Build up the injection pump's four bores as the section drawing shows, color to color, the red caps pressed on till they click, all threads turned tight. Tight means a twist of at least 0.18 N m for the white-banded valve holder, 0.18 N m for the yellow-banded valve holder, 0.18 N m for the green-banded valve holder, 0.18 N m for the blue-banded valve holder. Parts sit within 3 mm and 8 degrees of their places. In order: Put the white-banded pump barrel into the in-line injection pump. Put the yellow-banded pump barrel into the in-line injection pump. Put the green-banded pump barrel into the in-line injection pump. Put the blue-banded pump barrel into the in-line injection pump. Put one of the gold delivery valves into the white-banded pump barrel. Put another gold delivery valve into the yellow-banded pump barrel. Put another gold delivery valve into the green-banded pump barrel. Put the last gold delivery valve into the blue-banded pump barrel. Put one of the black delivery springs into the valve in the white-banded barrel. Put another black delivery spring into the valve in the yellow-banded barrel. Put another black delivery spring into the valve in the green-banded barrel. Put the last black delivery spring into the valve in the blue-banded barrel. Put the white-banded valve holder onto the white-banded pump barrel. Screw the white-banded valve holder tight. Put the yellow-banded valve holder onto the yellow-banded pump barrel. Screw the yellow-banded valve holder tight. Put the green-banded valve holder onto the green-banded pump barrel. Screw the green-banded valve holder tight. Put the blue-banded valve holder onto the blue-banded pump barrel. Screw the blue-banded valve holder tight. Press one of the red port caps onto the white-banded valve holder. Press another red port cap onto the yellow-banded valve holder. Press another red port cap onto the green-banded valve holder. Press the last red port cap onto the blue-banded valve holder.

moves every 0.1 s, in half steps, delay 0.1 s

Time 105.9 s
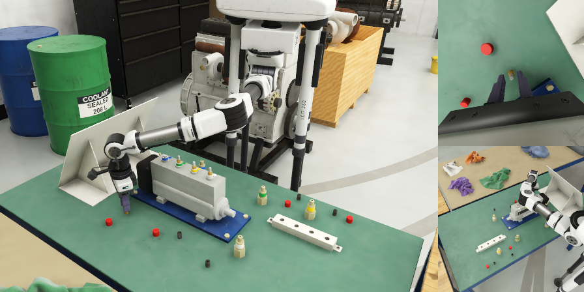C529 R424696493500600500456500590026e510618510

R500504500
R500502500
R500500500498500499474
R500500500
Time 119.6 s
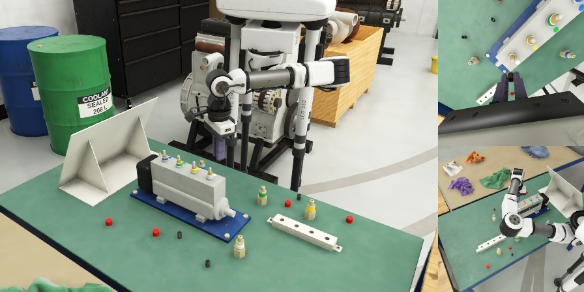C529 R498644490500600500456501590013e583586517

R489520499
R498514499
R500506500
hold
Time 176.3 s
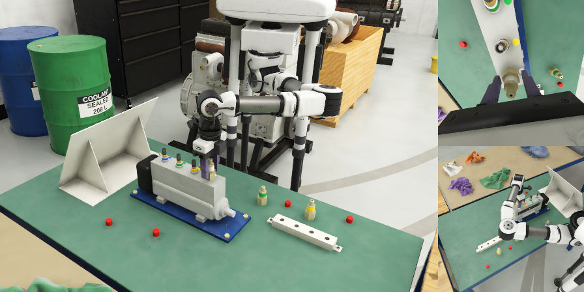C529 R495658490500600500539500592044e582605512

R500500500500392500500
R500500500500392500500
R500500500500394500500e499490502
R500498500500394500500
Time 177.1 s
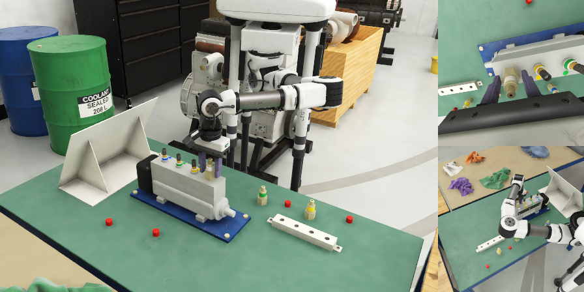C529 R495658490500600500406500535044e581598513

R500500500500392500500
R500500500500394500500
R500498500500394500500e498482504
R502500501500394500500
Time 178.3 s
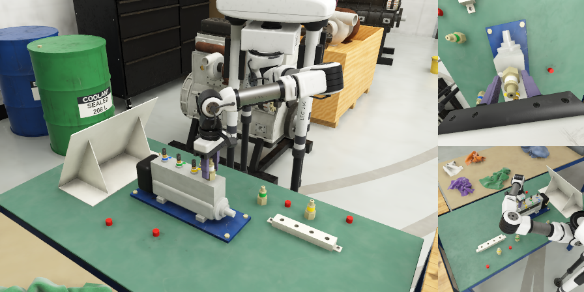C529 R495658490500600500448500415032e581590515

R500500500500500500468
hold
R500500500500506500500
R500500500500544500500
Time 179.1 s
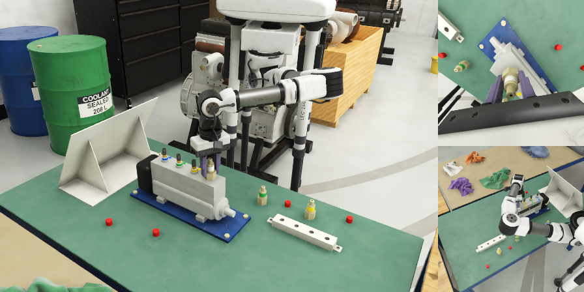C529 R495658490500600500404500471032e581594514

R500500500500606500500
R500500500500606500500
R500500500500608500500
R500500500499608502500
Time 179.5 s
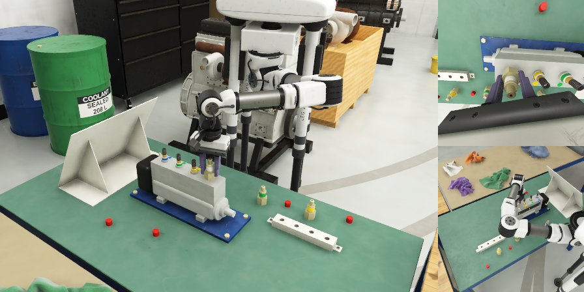C529 R495658490500600500413500549032e581599513

R500500500499606502500
R500500500500606500500
R500500500500606500500
R500500500501608503500e503526497
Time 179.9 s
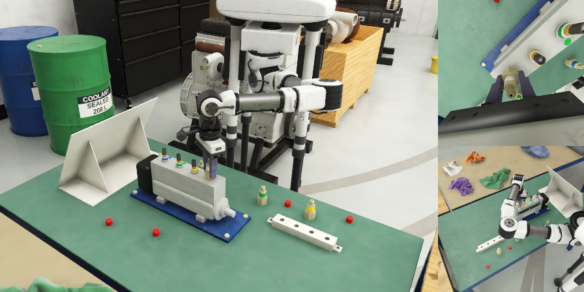C529 R495658490500600500474500597032e582603512

R500500500501608503500
R500500500500606500500
R500500500500606500500
R500500500500606500500
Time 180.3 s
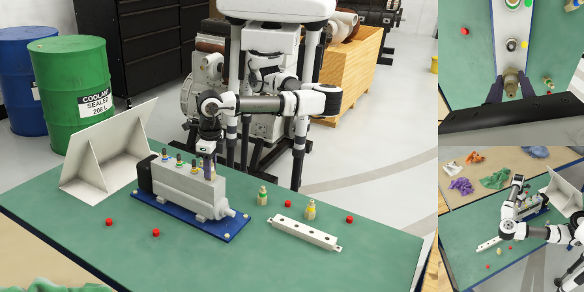C529 R495658490500600500552500585032e582606512

R500500500500608500500
R500500500499608502500
R500500500499606502500
R500500500500606500500e501520498
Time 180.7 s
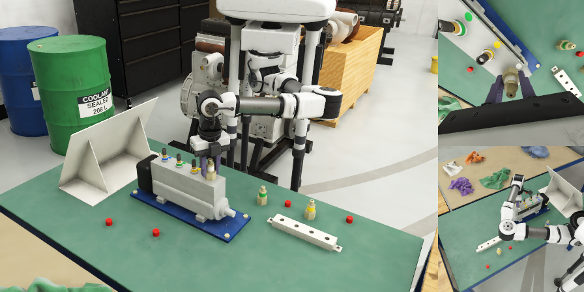C529 R495658490500600500598500522032e582609512

R500500500500608500500
R500500500500608500500
R500500500502606501500
R500500500501606503500
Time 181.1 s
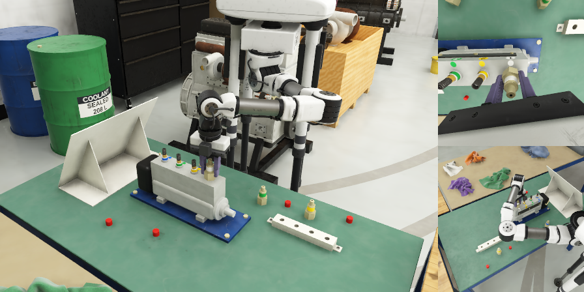C529 R495658490500600500583500444032e581612511

R500500500499600502500
R500500500500562500500
R500500500500522500500
hold
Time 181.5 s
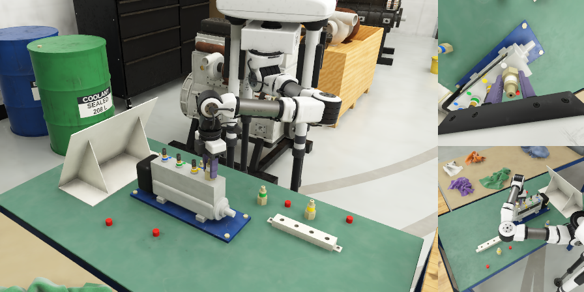C529 R495658490500600500548500412032e581612511

hold
R500500500500500500512
hold
hold
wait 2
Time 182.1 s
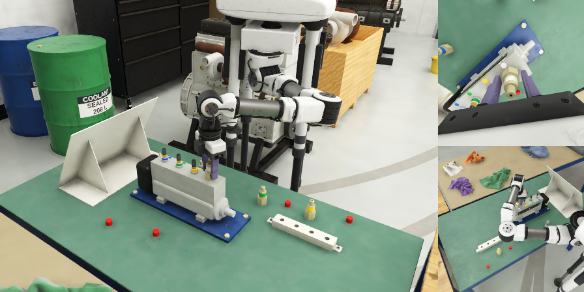C529 R495658490500600500548500412044e581612511

hold
R500500500500492500500
R500500500500456500500
R500500500500416500500
R500500500500396500500
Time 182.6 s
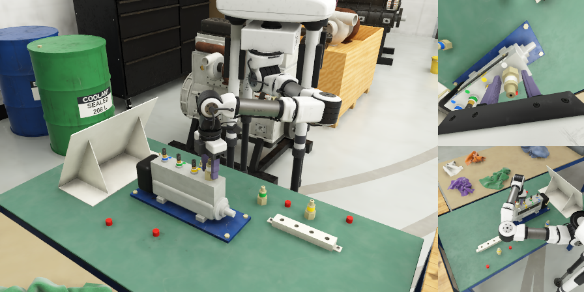C529 R495658490500600500567500425044e581611511

R500500500500394500500e502500501
R500500500500394500500
R500500500500394500500
R500500500500392500500
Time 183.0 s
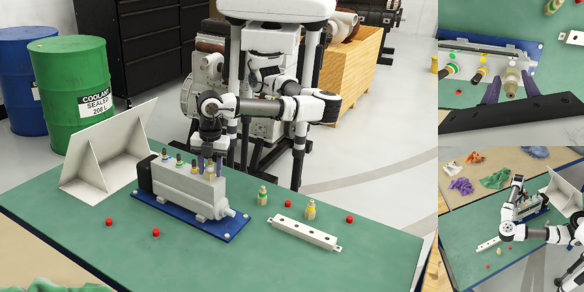C529 R495659490500600500600500496044e581610511

R500500500500392500500
R500500500502394501500
R500500500502394501500
R500500500500394500500
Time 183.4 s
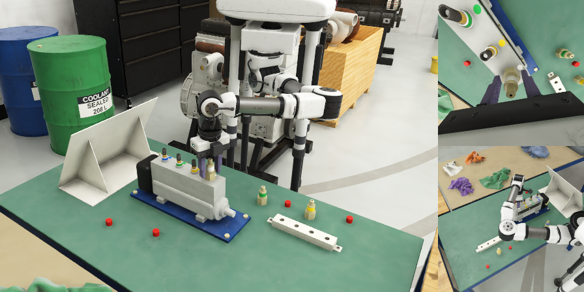C529 R495659490500600500572500569044e582608512

R500500500501394498500
R500500500501392498500
R500500500500392500500
R500500500500394500500
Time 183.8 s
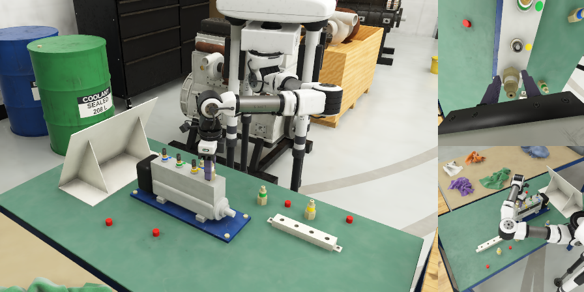C529 R495659490500600500499500600044e582604512

R500500500500394500500e499488502
R500498500500394500500
R500500500500394500500
R500500500501394498500
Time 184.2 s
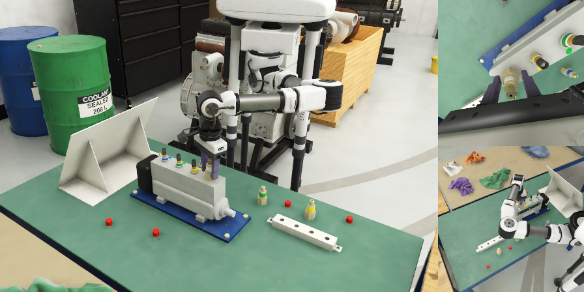C529 R495658490500600500428500569044e582600513

R500500500501392498500
R500500500500392500500e503488503
R502500501500394500500
R500500500500394500500
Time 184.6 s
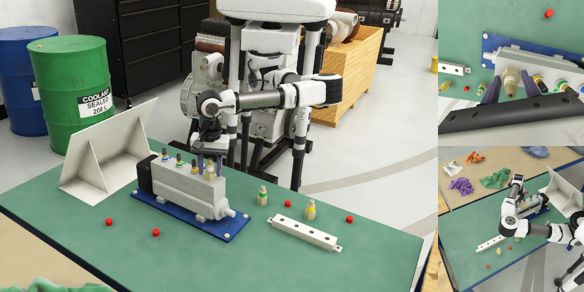C529 R495659490500600500400500496044e582597514

R500500500500394500500
R500500500500394500500
R501498498501400498500
R500498500501438498500
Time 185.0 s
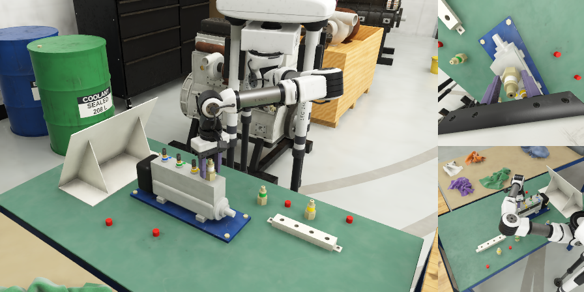C529 R495659490500600500433500426044e581591515

R500500500500478500500
hold
R500500500500500500460
R500500500500500500460
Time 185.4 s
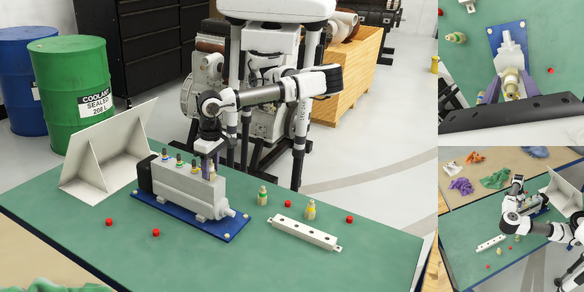C529 R495659490500600500448500414044e581590515

R500500500500500500460
R500500500500502500464
hold
R500500500500500500500
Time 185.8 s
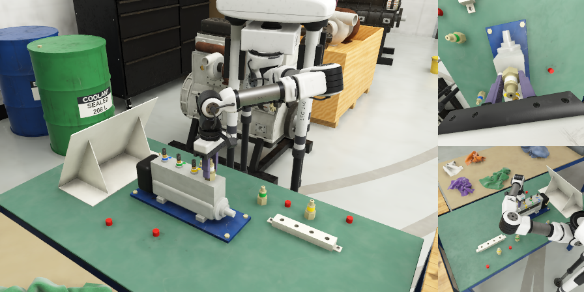C529 R495659490500600500448500415032e581591515

R500500500500506500500
R500500500500544500500
R500500500500586500500
R500500500500604500500
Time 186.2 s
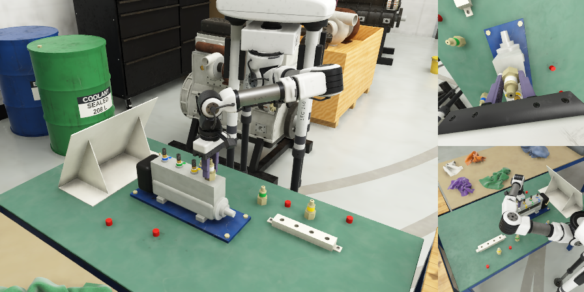C529 R495659490500600500430500429032e581592514

R500500500500606500500e505532494
R500500500500606500500
R500500500499606502500
R500500500499606502500
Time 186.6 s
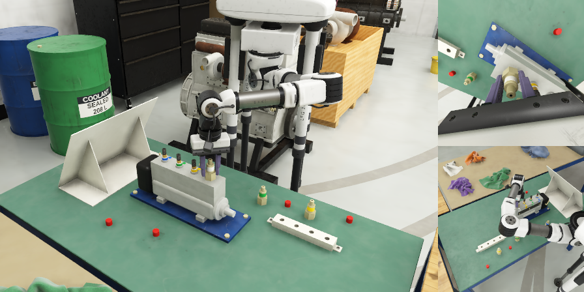C529 R495659490500600500400500501032e581598513

R500500500500608500500
R500500500500608500500
R500500500501606503500
R500500500501606503500
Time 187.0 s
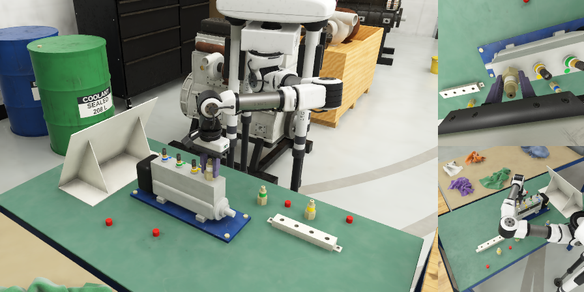C529 R495659490500600500431500573032e582602513

R500500500500606500500
R500500500500608500500
R500500500501608503500
R500500500501606503500e499522497
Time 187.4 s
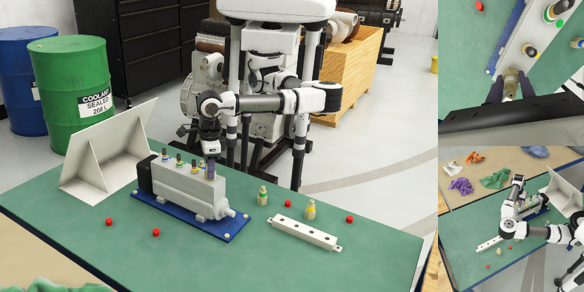C529 R495659490500600500505500600032e582605512

R500500500500606500500
R500500500500606500500
R500500500500608500500
R500500500500608500500
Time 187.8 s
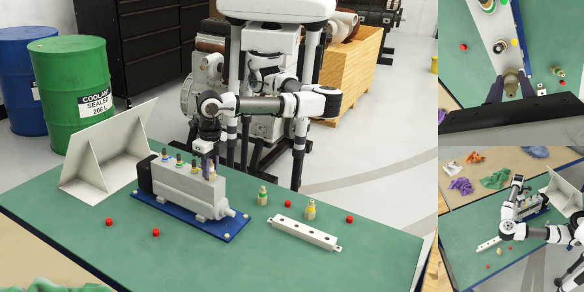C529 R495659490500600500575500566032e581608512

R500500500499606502500
R500500500499606502500
R500502500500608500500
R500502500500608500500e501520498
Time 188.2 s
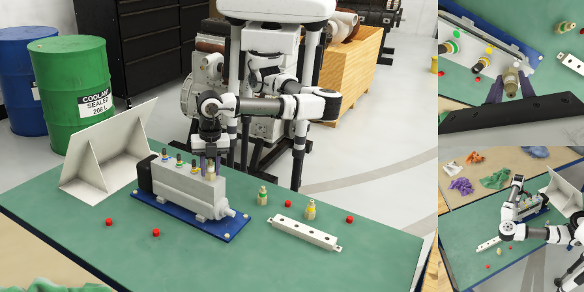C529 R495659490500600500600500491032e581610511

R500502500501606503500
R500502500501606503500
R500502500500600500500
R500502500500562500500
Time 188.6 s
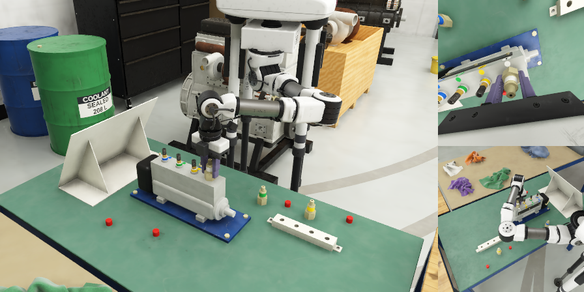C529 R495659490500600500563500423032e581613511

R500500500500522500500
hold
hold
R500500500500500500512
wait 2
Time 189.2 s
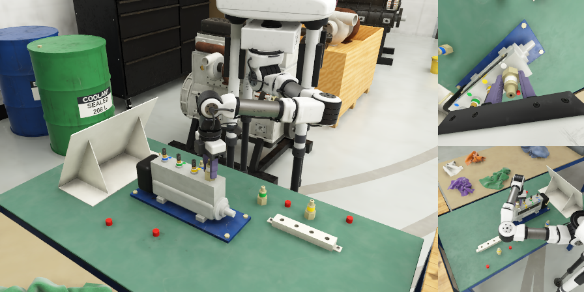C529 R495659490500600500548500412032e581613511

hold
hold
hold
R500500500500492500500
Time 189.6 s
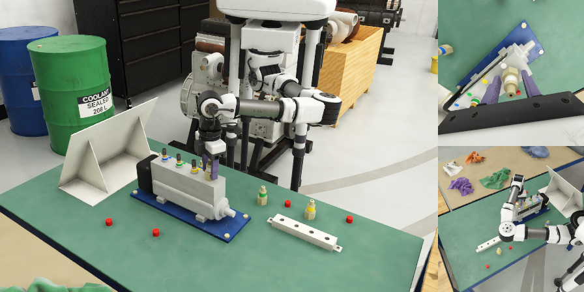C529 R495659490500600500548500412044e581613511

R500500500500458500500
R500500500500420500500
R500500500500402500500
R500500500500400500500
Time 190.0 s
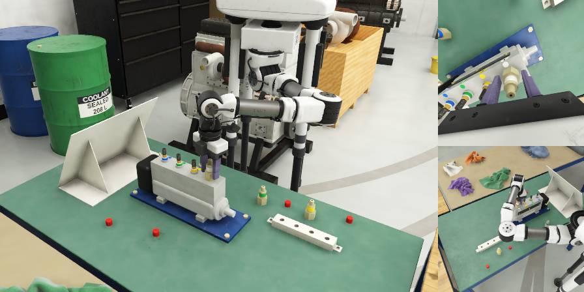C529 R495659490500600500579500438044e581611511

R500500500500400500500
R500500500500398500500
R499500502500398500500
R500500500502400501500e502498501
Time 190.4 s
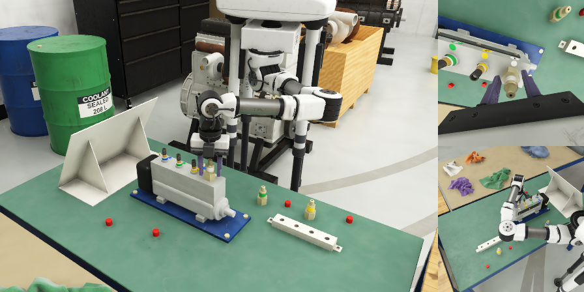C529 R495659490500600500600500510044e582609511

R500500500502400501500
R500500500501400498500
R500500500501400498500
R500500500500398500500
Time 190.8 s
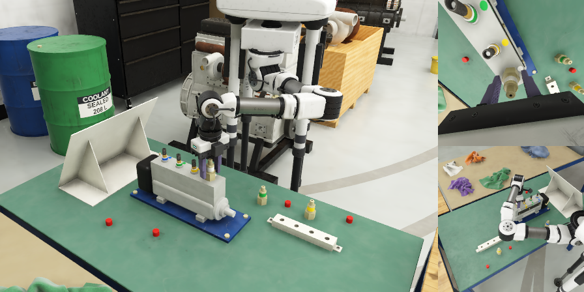C529 R495659490500600500566500575044e581607512

R500500500500398500500e502496501
R500500500500400500500
R500500500500400500500
R500500500500400500500
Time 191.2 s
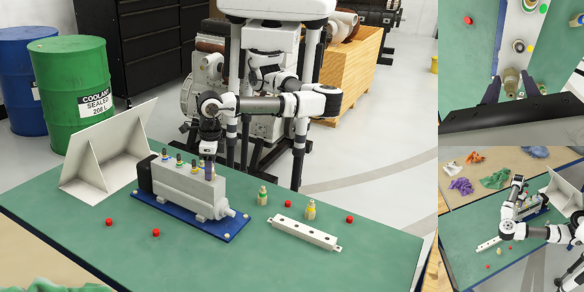C529 R495659490500600500495500600044e582606512

R500500500500398500500
R500500500501398498500
R500500500501400498500
R500500500500400500500
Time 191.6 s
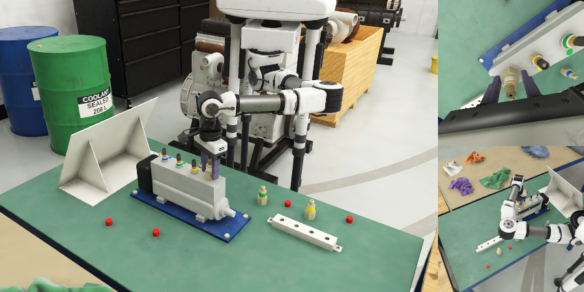C529 R495659490500600500427500569044e582602512

R500500500500400500500
R501498498500406500500e501490503
R500498500500442500500
R500500500500480500500
